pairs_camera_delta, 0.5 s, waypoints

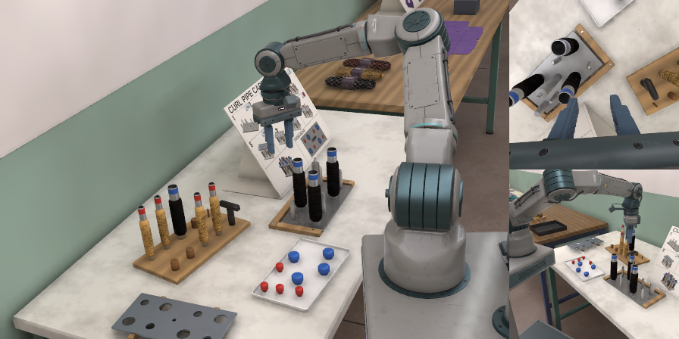R 64 -60 1601, 10 89 45, -89 29 -36, 41. Base. Camera 906, -10 -88 -46

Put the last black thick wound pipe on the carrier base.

position x=-144 y=+11 z=+27 rotation rx=+0.4 ry=+0.0 rz=+0.0 | base forward=+0 left=+0 turn_left=+0.0
